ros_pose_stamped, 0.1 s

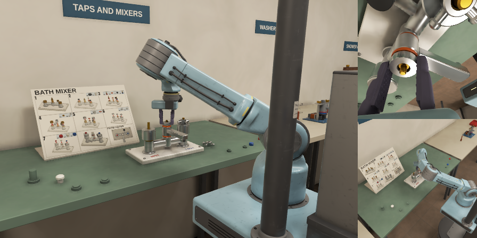R 564 30 140, 0 1 -100, -69 -72 -1, 34. Base. Camera -381 664 397, 80 -57 -21, -58 -82 1
pose: {position: {x: 0.5643, y: 0.0305, z: 0.1403}, orientation: {x: -0.927, y: 0.374, z: 0.000, w: 0.004}}
gripper: {position: 0.0338}
base: {forward: 0.0000, left: 0.0000, turn_left: 0.000}

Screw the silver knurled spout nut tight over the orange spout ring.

pose: {position: {x: 0.5621, y: 0.0332, z: 0.1403}, orientation: {x: -0.876, y: 0.483, z: 0.000, w: 0.003}}
gripper: {position: 0.0000}
base: {forward: 0.0000, left: -0.0002, turn_left: 0.000}
